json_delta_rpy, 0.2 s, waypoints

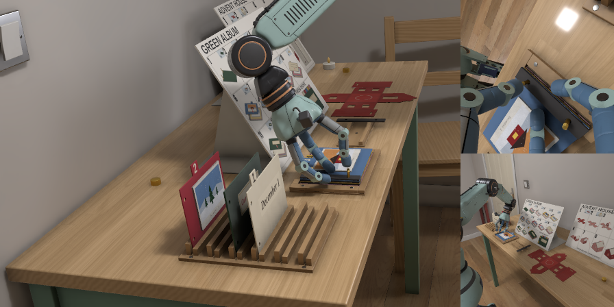R 365 384 40, -54 -3 -84, 84 3 -54, 36, tips 0 -27 147, 23 13 146, -22 13 146. Base. Camera 107 1459 503, 36 -86 -35, -93 -35 -11

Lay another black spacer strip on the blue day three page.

{"arm": {"position": {"x": 0.6, "y": -0.7, "z": 5.0}, "rotation": {"roll": 0.1, "pitch": 0.1, "yaw": 0.0}, "grip": 0.30, "thumb": {"thumb_x": 0.0, "thumb_y": 3.5, "thumb_z": -0.5}, "index": {"index_x": -2.4, "index_y": -1.5, "index_z": 0.0}, "middle": {"middle_x": -5.0, "middle_y": 8.5, "middle_z": 3.0}}}
